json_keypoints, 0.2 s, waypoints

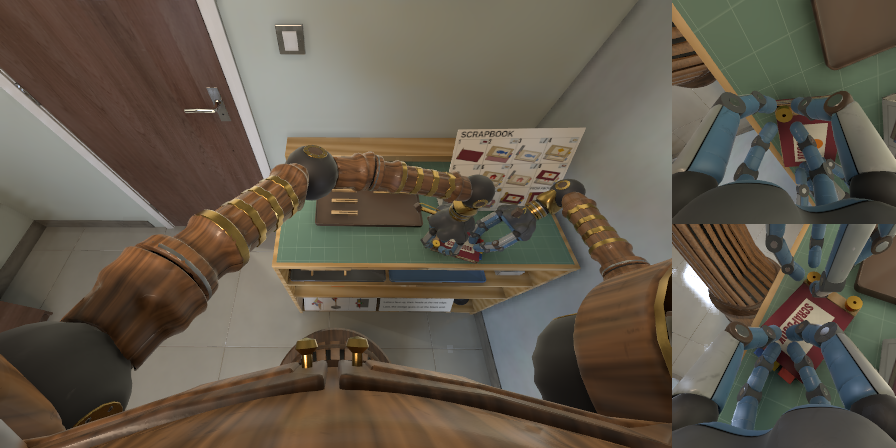R 473 -496 43, -26 72 -65, 82 -19 -54, 17, tips 0 -18 179, 18 -1 179, 1 19 179, -19 -1 179. L 481 -362 47, 0 0 -100, 95 32 0, 34, tips 0 27 179, 27 0 179, 0 -27 179, -27 0 179. Base. Camera 101 -7 849, 50 -1 -87, -3 -100 0
{"right": {"points": [503.8, -582.8, 120.1, 457.8, -493.0, 52.6, 488.5, -500.0, 32.6], "thumb": [0.0, -18.3, 179.4], "index": [17.9, -0.5, 178.7], "middle": [1.2, 18.6, 179.4], "ring": [-18.6, -1.2, 179.3]}, "left": {"points": [481.6, -362.1, 166.9, 506.9, -353.2, 46.8, 455.4, -370.8, 47.0], "thumb": [0.0, 26.9, 178.8], "index": [27.3, 0.1, 178.9], "middle": [-0.2, -27.2, 178.6], "ring": [-26.6, -0.1, 178.7]}, "base": [0.0, 0.0, 0.000]}

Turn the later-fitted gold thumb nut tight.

{"right": {"points": [503.2, -581.5, 113.7, 451.2, -490.3, 50.2, 493.5, -500.1, 22.4], "index": [18.3, -0.4, 178.9], "middle": [-3.3, 32.6, 184.5], "ring": [-34.6, 3.8, 185.3]}, "left": {"points": [481.6, -363.1, 165.5, 501.2, -344.6, 45.4, 460.9, -381.3, 45.6], "thumb": [0.0, 27.3, 178.7], "index": [27.3, 0.0, 178.9], "middle": [-0.2, -27.8, 179.0], "ring": [-26.9, 0.0, 178.7]}}
